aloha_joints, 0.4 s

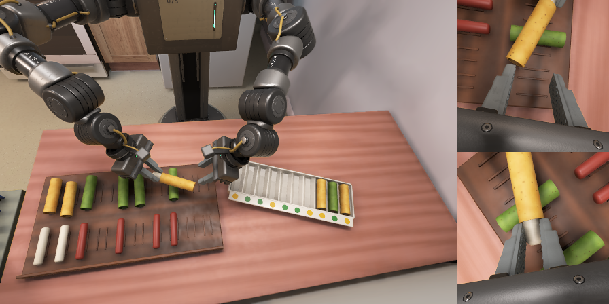R joints 107 35 -109 89 -50 17 -92, 638 -180 92, 22 44 -87, 89 -45 0, 18. L joints 107 -3 -126 47 -31 57 -107, 670 -48 126, -9 -56 -82, -99 16 0, 41. Torso joints 655. Base. Camera 932 -93 725, -46 19 -87, 21 97 10
[1.869, -0.047, -2.192, 0.818, -0.544, 1.003, -1.871, 0.37, 1.866, 0.612, -1.904, 1.559, -0.877, 0.296, -1.604, 0.16, 0.655, 0.000, 0.000, 0.000]

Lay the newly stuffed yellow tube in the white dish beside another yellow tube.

[1.870, -0.046, -2.191, 0.820, -0.545, 1.002, -1.870, 0.37, 1.863, 0.468, -1.955, 1.342, -0.866, 0.532, -1.898, 0.13, 0.655, 0.000, 0.000, 0.000]
